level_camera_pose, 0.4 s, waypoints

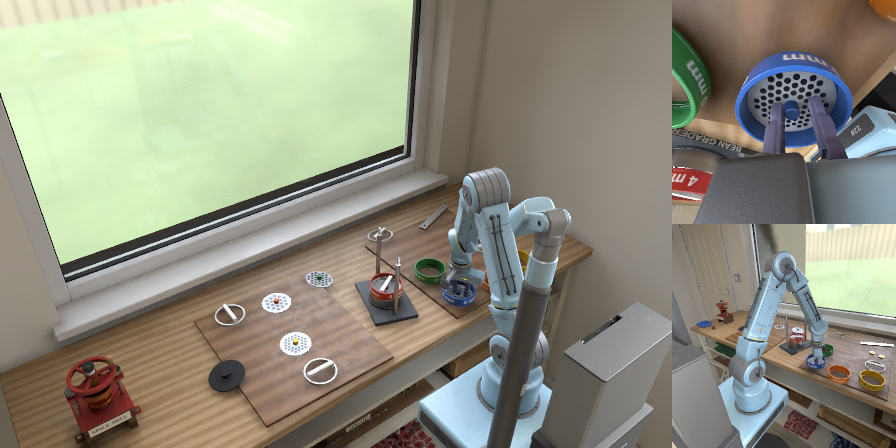R 370 1206 1403, 0 100 0, 90 0 -43, 25. Base. Camera 1241, 0 56 83, 100 1 0
R592801601500600500590500457025 B500500500

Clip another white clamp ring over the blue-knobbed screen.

R592799601500600500590500457025
